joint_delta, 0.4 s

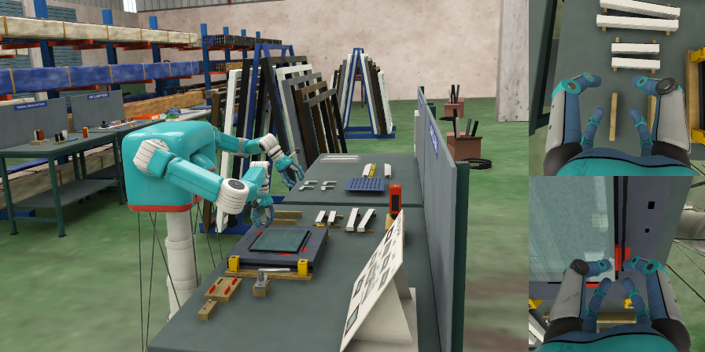R joints 63 20 -67 102 66 -97 -42, 358 -19 94, 0 0 -100, -66 75 0, 28, tips 0 -21 123, 21 0 123, 0 21 124, -20 0 123. L joints 22 67 -23 132 -135 81 9, 441 339 177, 58 -1 -81, 57 -70 42, 60, tips 0 37 123, 37 0 123, 0 -36 123, -37 0 123. Torso joints 536. Base. Camera 772 -1847 712, -21 95 -22, 98 20 -5

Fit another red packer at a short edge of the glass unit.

R503505492513478502510541t500480500i521500500m500521500r479500500 L500500500500500500500501t500500500i500500500m500500500r500500500 B500500500
